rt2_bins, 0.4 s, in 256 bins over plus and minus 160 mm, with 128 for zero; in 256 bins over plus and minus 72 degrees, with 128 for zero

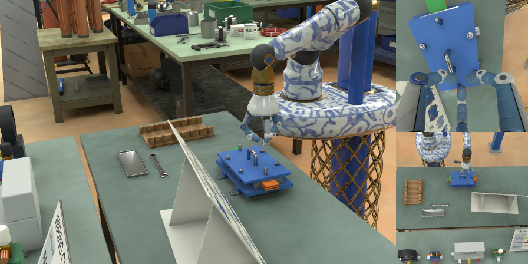R 378 320 130, 1 1 -100, -74 67 0, 18, tips 0 -18 133, 14 8 132, -15 8 133. Base. Camera 969 1516 703, -29 -88 -37, -94 33 -5

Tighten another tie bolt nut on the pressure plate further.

0 173 89 122 127 128 186 222 128 128 128 128 128 128 128 128 128 128 128 128
